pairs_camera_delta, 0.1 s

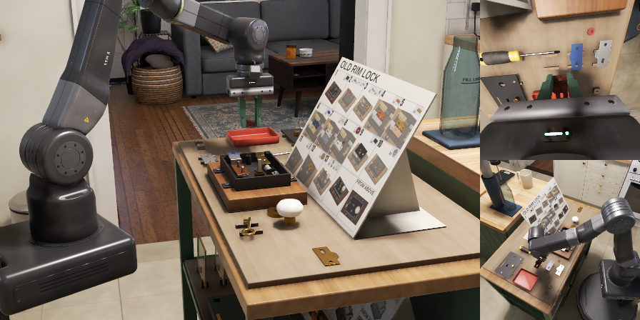R 27 -97 1687, 2 95 30, -98 8 -20, 28. Base. Camera 542, -2 -95 -31

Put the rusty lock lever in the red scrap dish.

position x=+5 y=-15 z=+50 rotation rx=+0.4 ry=+0.0 rz=+0.0 grip=-6
